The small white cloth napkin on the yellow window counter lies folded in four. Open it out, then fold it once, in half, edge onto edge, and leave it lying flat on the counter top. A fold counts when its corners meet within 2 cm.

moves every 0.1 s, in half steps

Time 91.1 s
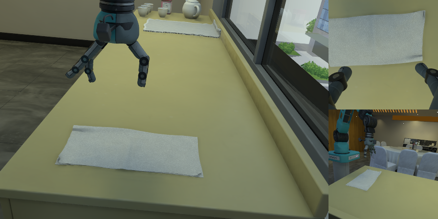C527 R480555387500600500400500505080t500452622i519583612m500547623r481583611

hold
Ri500502498
hold
Ri500502498
Ri500504496
done
